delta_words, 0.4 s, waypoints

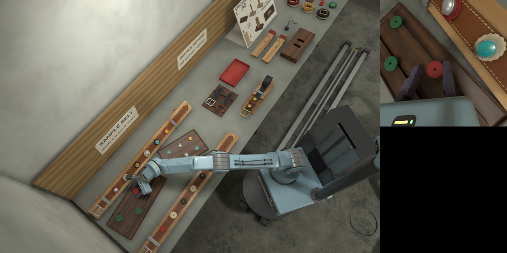R -362 1390 332, -67 64 -36, -47 0 88, 45. Base. Camera 1419, -4 89 44, 100 5 0

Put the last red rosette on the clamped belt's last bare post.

R down 2 ccw 1 close 14
